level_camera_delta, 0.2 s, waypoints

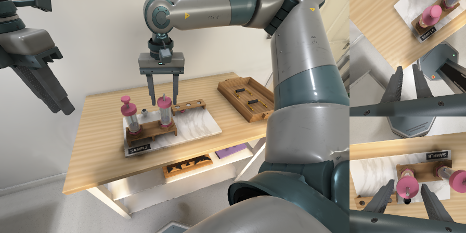R -38 315 400, 0 100 0, -100 0 -5, 66. L -279 222 255, 0 100 0, 98 0 -21, 24. Base. Camera 1391, 0 70 71, 100 0 0

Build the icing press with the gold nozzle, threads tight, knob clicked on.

R500500500499475500485 L500500500500501500500
